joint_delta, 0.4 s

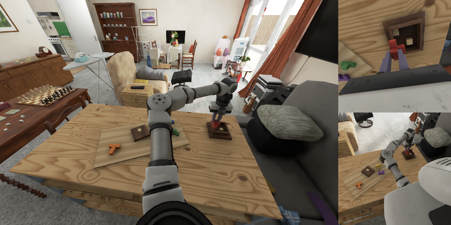R joints -18 102 92 81 78 91 119, 785 -222 109, 0 1 -100, -1 -100 0, 19. Torso joints 632. Base. Camera 255 9 575, 77 8 -63, 10 -99 0

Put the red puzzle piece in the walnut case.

R518488511489509490502494
